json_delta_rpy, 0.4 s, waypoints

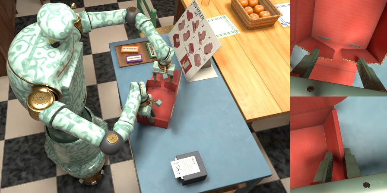R 528 -93 68, 34 -11 -93, -12 -99 7, 24. L 569 142 84, -1 0 -100, -99 13 1, 76. Base. Camera 558 -774 1213, -6 58 -82, 100 9 -1

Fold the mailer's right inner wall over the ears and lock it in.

{"right": {"position": {"x": 9.1, "y": 1.2, "z": -22.7}, "rotation": {"roll": -1.7, "pitch": -11.6, "yaw": 0.5}, "grip": 0.20}, "left": {"position": {"x": -0.6, "y": 1.2, "z": -4.9}, "rotation": {"roll": 0.1, "pitch": 0.6, "yaw": 0.2}}}
